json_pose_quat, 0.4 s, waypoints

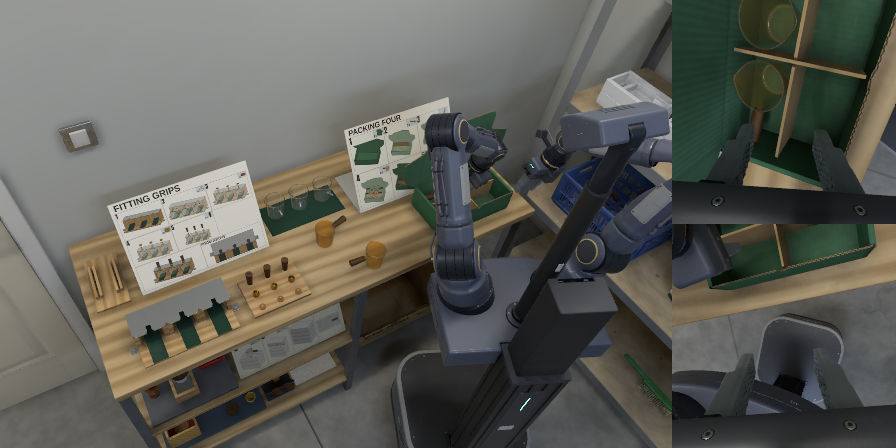R 327 -73 1126, 10 26 -96, 29 -93 -22, 50. L 451 73 1014, 25 15 -96, -83 -47 -30, 50. Base. Camera -771 652 2323, 63 -9 -77, -8 -100 5
{"right": {"position": [0.327, -0.073, 1.126], "rotation": [0.125, -0.980, -0.141, -0.071], "gripper": 0.050}, "left": {"position": [0.451, 0.073, 1.014], "rotation": [0.132, -0.853, 0.499, -0.071], "gripper": 0.050}, "base": [0.000, 0.000, 0.000]}

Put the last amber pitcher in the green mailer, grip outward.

{"right": {"position": [0.363, 0.054, 1.087], "rotation": [0.169, -0.984, 0.056, -0.013]}, "left": {"position": [0.391, 0.209, 1.027], "rotation": [0.123, -0.874, 0.468, -0.040]}}
